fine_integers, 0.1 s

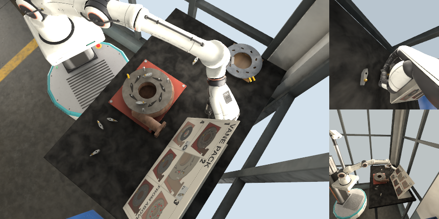R 842 363 0, 9 -34 -94, 99 8 7, 0, tips 24 51 154, 26 79 156, 9 62 95, -14 58 85, -30 57 76. Base. Camera 940 62 881, -27 17 -95, 54 84 0
84192,36271,45,19250,20633,-2700,0,2389,5094,15371,2612,7869,15560,879,6186,9489,-1368,5789,8468,-3008,5709,7628,0,0,0

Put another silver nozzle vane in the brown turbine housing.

84022,36401,1584,19245,20625,-2718,0,2488,5565,15228,2711,7541,15339,879,6186,9089,-1468,5889,8068,-3008,5809,7328,-1,3,0
